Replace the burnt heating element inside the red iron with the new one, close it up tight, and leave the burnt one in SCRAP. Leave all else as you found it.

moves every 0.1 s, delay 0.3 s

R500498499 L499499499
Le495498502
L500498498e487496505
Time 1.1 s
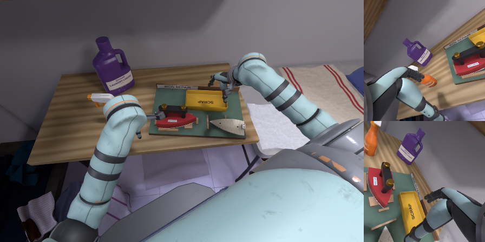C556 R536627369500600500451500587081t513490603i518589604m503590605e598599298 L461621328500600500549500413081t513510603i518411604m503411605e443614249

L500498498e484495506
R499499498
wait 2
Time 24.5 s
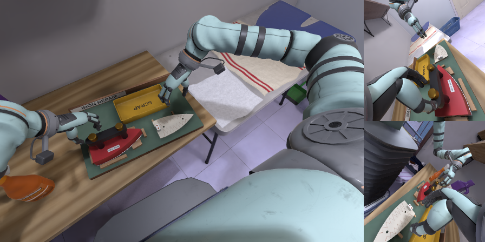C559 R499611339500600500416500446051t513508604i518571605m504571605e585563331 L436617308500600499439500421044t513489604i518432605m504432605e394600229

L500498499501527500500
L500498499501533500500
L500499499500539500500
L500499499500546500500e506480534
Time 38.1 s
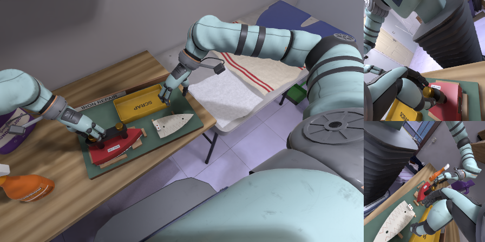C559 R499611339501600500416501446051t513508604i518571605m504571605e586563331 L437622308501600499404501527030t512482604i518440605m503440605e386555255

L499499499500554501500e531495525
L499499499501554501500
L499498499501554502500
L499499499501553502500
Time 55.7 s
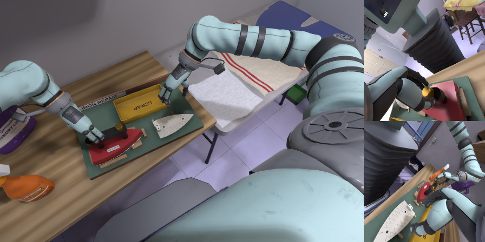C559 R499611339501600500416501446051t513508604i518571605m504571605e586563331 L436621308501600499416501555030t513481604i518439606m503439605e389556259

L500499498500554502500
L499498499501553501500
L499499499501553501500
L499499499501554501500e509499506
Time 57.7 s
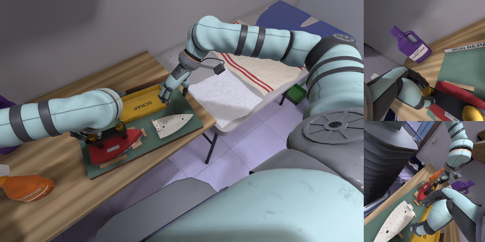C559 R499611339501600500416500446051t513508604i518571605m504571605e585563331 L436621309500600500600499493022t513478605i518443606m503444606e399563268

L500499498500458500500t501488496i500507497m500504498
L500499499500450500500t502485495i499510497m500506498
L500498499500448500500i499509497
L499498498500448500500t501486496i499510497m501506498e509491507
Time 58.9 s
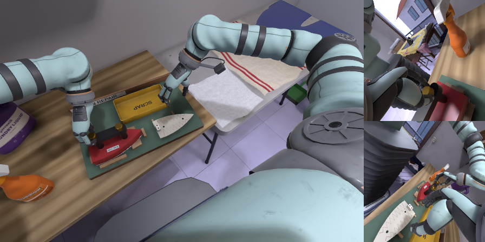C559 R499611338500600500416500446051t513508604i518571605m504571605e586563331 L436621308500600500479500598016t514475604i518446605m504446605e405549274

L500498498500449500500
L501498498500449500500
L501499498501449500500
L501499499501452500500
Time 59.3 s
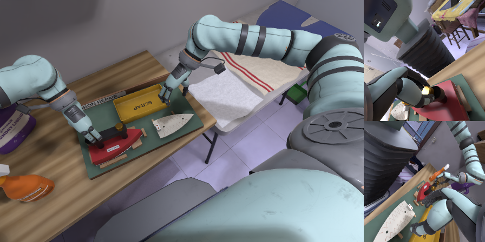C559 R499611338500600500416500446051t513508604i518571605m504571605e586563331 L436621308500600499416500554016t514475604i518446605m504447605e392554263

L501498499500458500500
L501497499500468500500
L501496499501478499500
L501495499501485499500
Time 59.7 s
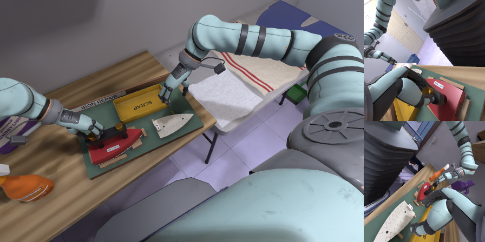C559 R499611339500600500416500446051t513508604i518571605m504571605e586563331 L436621308499600499402499482016t514475604i518447605m504447605e381552249

L500496499500489500500t499485495i500508497e500488500
L500497499500494500500
hold
hold
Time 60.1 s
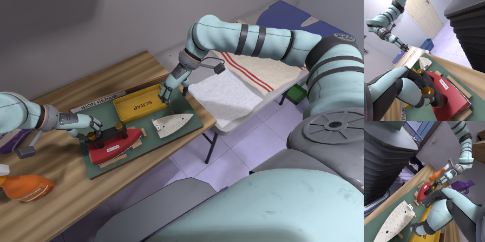C559 R499611339501600500416500446051t513508604i518571605m504571605e586563331 L436620308500600500413500451016t513475604i518447605m504447605e378546244

hold
Re498515497
Re496530493
Re494536491 Lt502486496
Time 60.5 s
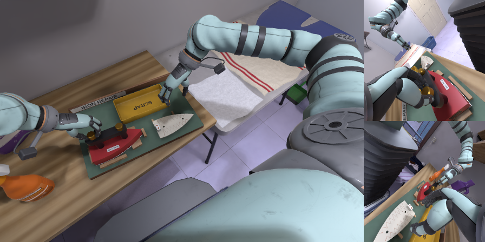C559 R499611339501600500416501446051t513508604i518571605m504571605e586563331 L436620308500600500414500448016t512475604i519447605m504446605e378544244

Re491537490
Re487538489
Re486533489
hold
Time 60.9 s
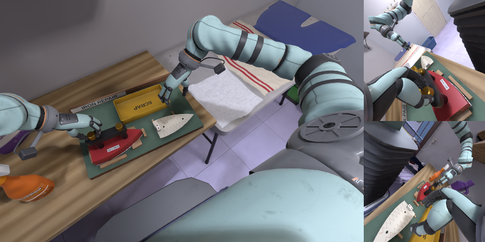C559 R499611339500600500416500446051t513508604i518571605m504571605e584573329 L436620308500600500414500449016t512475604i519447605m504446605e378544244

hold
hold
R498499497t500503500i500499500m500499500 L501496499
R496499496t500511500i500494500m500497500 L501492499
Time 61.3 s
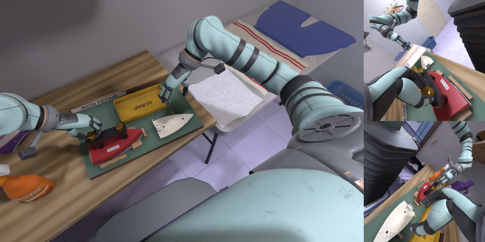C559 R499611339500600500416500446051t513508604i518571605m504571605e580586324 L436620308500600500414500449016t512475604i519447605m504446605e378544244

R493498496t500503500i500499500m500499500 L500489499500497500500t503485495m500506497
R491498495t500511499i500493500m500496500 L499487497500494500500
R488499493500500501500t500497500i500501500m500499500 L495489491500491500500
R485500491i500501500 L490493486500489500500
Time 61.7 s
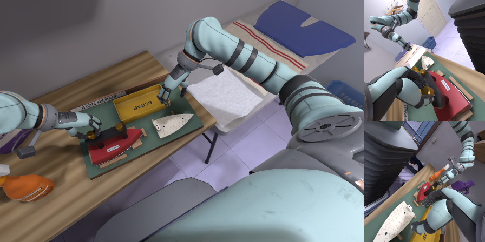C559 R497611338501600500416501446042t513514605i518567605m504569605e579586325 L436617308500600500415500447016t513475604i519447605m504446605e378542244

R483499491e483507502 L486496482500486500500
R481499490 L485499479500483500500
R479500489 L485503478500482500500
R479500489 L486508478499483500500
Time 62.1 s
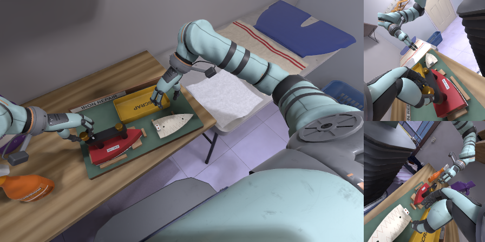C559 R492611335500600500416500446043t513513605i518567606m504568605e576587326 L433614305500600500423500436015t514474604i519446605m503447605e377537240

R479499489 L488513481499483500500
R480499489 L489516484500482501500
R480499490 L490518486500482501500
R480500490 L491520486500482500500
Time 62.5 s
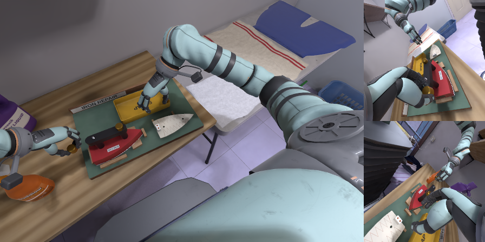C559 R483612331500600500416500446044t513511605i518568605m504568605e568590327 L427617296501600499443500418015t514474604i519446605m503447605e373535230

R480499489e479505500 L491520487500482500500t500486496i498509498
R480499489e479505499 L491520487500482500500
R480500490e479503499 L492520488501482500500
R480500490e480503499 L493519489501482501500
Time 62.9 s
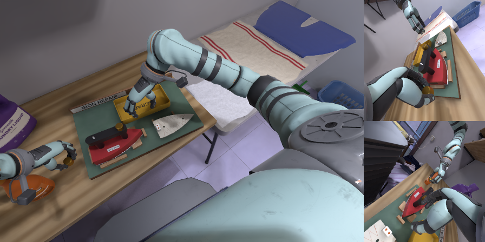C559 R473612327500600500416500446044t513511605i518568605m504568605e560591328 L422626290500600499468499405015t514474604i519446605m503447605e371546221

R481500490e480503499 L495519491500482501500
R482501490e482503498 L496519492500482500500
R485503491e484503496 L497518493500482500500
R488504493 L498517495500482500500
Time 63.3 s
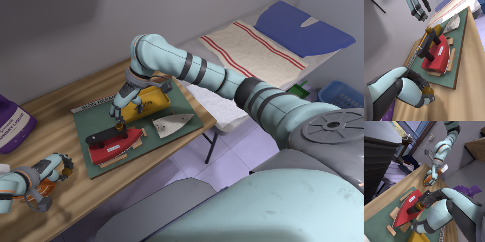C559 R464613323500600500416500446044t513511605i518568605m504568605e551592328 L418636285500600500495500400016t514475604i517446605m503447605e371556214

R491504494 L499515496500482500500
R493504495 L499512497500482501500e506520504
R495503496 L500508498500482501500e506518505
R498502498 L501505499500484501500e506517504
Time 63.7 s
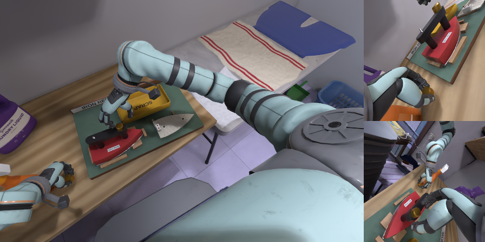C559 R457615319500600500416500446044t513511605i518568605m504568605e544594327 L417644283501600499522499403016t514475604i517446605m503447605e373567213

R500500499 L501502499500490500500e504511503
hold
hold
Lt499486495i500509497m501505498
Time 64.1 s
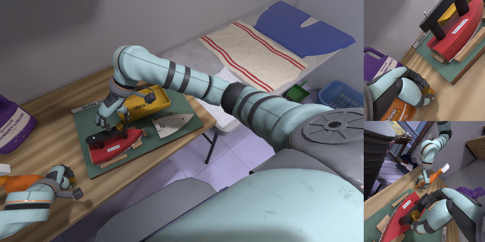C559 R455617318500600500416500446044t513511605i518568605m504568605e542595326 L416648282500600499546499411016t514475604i517446605m503447605e375575214

hold
hold
hold
R502499500 L502498500
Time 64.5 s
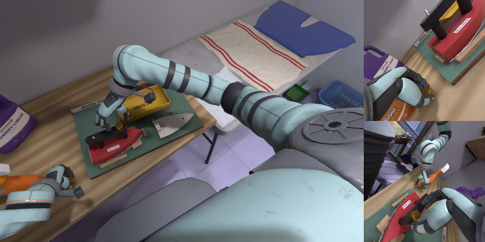C559 R455616318500600500416500446044t513511605i518568605m504568605e542595326 L416648282501600500547499412016t513475604i517447605m503446605e376576214

hold
hold
hold
R501502500t500506500i500494500m500495500 L502504500t502480493i499511496m500508497
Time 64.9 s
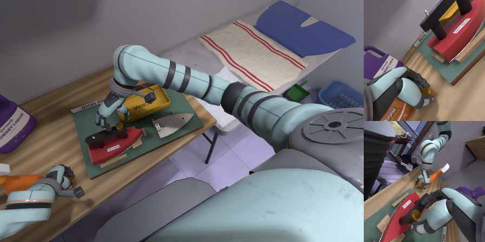C559 R455616318500600500416500446044t513511605i518568605m504568605e542595326 L416648282501600500547499412016t512475604i518447605m504446605e376576214

R501507499t500511500i500489500m500489500 L502510500t503479493i499512496
R502509499t500512500i500488500m500488500 L501510500
R502508500t500511500i500488500m500488500 L501507500
R501506500500499500500t500504500i500494500m500495500 L501503500
R501504499t500503500i500499500m500501500
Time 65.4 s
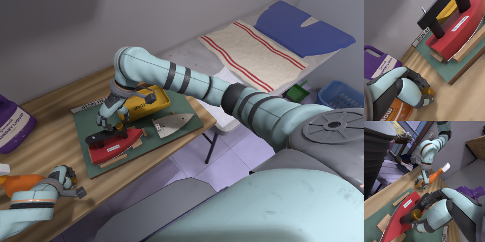C559 R455618318500600500416500446035t513516605i518563606m504563605e542596325 L416651282501600499547499412015t512475604i518447605m503446605e376578214

Rt500504498i500495498m500499499
R501500500500499500500t501512496i499490497m500496498
R501499500500498500500t502519493i499485495m500492497
R501499500500495500500t502520493i499484495
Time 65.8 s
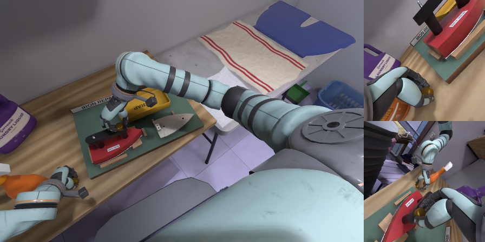C559 R455621318500600500417500445019t513523605i518555606m504555606e542597324 L417653283501600500547499412015t513474604i517447605m503446605e377579215

R501499500500483500500
R501499500500470500500
R501499500500462500500i499484494e474485506
R501498500501459500500
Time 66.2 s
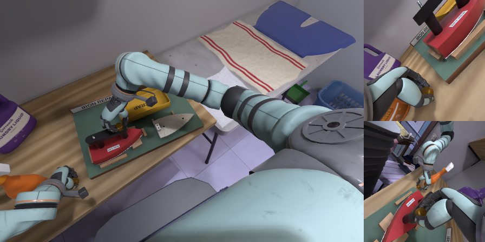C559 R455622318500600500419500442016t513525604i518554606m503553605e542597324 L417653283501600500547499412015t513474604i517447605m503446605e377579215

R501498499501465500500
R501498500500475500500
R501498500500487500500
hold
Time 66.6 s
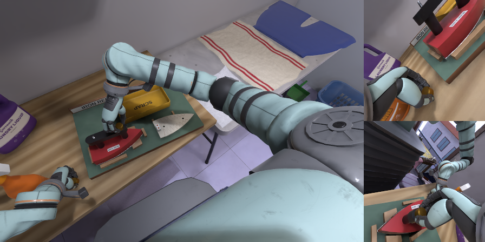C559 R455622318500600500460500408016t513525604i517554606m503553605e532590327 L417653282501600500547499412015t513474604i517447605m503446605e377579215

hold
R502499499500493500500 Lt501484495i500510497m500506498
R502499499500484500500 Lt500495498i500503499m500502499
R501499499500469500500 L501498499t500501500i500499500m500499500
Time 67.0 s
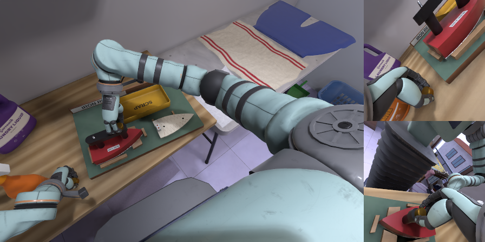C559 R455621318500600500483500401016t513525604i517553605m503553604e527586328 L417653282501600500547499412015t513474604i517447605m503446605e377579215

R501499499500454500500t502517494i500487496m500496499 L501495499t500501500i499498500
R501498499501447500500t502515495i500489496m500497499e462469494 L501489500t500501500i500498500m500498500
R501498499501446500500t502517494i500487496m500496499e465463495 L501483500t500502500i500498500m500498500
R501499499500447500500t502519493i499486495e469462494 L502480499t500506500i500495500m500494500
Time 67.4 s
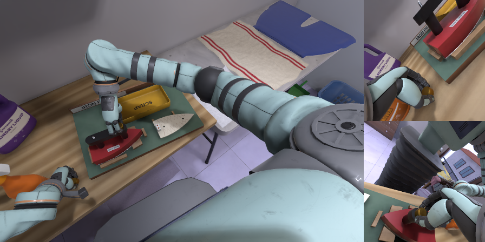C559 R455622318500600500509500400016t512525604i517553605m503553604e521582328 L417652282501600500547499412017t512476604i518446605m503445605e377579214

R502498499500447500500t502521493e474467493 L502482500t500512500i500490500m500489500
R502498499501446500500e480472493 L501488500t500513500i500488500m500488500
R502498499501447500500e486476496 Li500491500
R502498499500447500500e493479499
